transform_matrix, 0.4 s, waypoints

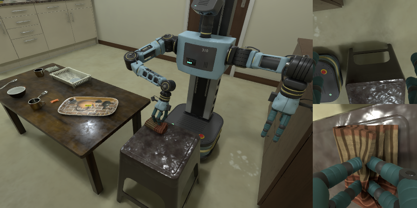R 440 -73 16, 36 -6 -93, -92 14 -36, 0, tips 18 -8 129, 19 8 131, -19 7 131, -19 -9 131. L 489 446 277, 0 0 -100, 100 -9 0, 112, tips 19 66 131, 19 -66 131, -19 -66 131, -19 66 131. Camera 1128 350 705, -69 -44 -57, -54 84 1
right matrix: -0.149 -0.922 0.356 0.440 -0.989 0.138 -0.055 -0.073 0.002 -0.361 -0.933 0.016; gripper: 0.000; thumb: 0.018 -0.008 0.129; index: 0.019 0.008 0.131; middle: -0.019 0.007 0.131; ring: -0.019 -0.009 0.131
left matrix: 0.086 0.996 0.002 0.489 0.996 -0.086 0.000 0.446 0.000 0.002 -1.000 0.277; gripper: 0.112; thumb: 0.019 0.066 0.131; index: 0.019 -0.066 0.131; middle: -0.019 -0.066 0.131; ring: -0.019 0.066 0.131

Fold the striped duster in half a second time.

right matrix: -0.149 -0.921 0.359 0.437 -0.989 0.137 -0.058 -0.073 0.004 -0.363 -0.932 0.025; thumb: 0.018 0.014 0.116; index: 0.019 -0.028 0.104; middle: -0.019 -0.028 0.104; ring: -0.019 0.030 0.102
